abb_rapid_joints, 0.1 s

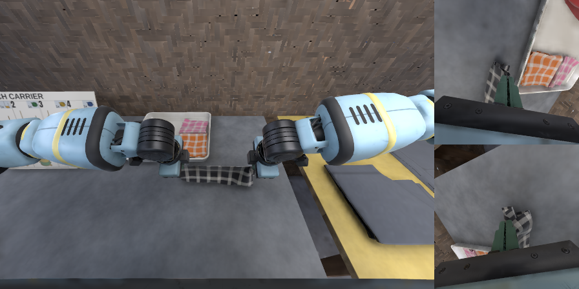R joints 134 34 -116 121 71 -67 2, 489 -131 900, 37 1 -93, -93 0 -37, 1. L joints 118 36 -98 120 65 -82 -3, 492 126 901, 37 0 -93, 93 1 37, 2. Torso joints 399. Base. Head 0 46. Camera 197 0 1304, 70 0 -72, 0 -100 0
T_ROB_R: MoveAbsJ [134.5,33.7,-116.3,120.8,70.8,-67.2,1.9], vmax, fine, tool0;
T_ROB_R: g_MoveTo 1.3;
T_ROB_L: MoveAbsJ [118.1,36.4,-97.5,120.0,64.9,-81.7,-2.9], vmax, fine, tool0;
T_ROB_L: g_MoveTo 1.9;
Set_torso [398.6];
Set_base [0.0,0.0,0.0];
Set_head [0.1,45.8];

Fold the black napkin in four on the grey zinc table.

T_ROB_R: MoveAbsJ [133.4,33.6,-117.6,124.6,64.1,-68.4,7.6], vmax, fine, tool0;
T_ROB_R: g_MoveTo 0.0;
T_ROB_L: MoveAbsJ [116.8,36.9,-99.0,123.8,59.2,-82.0,1.3], vmax, fine, tool0;
T_ROB_L: g_MoveTo 0.0;
Set_base [-0.2,-0.1,0.0];
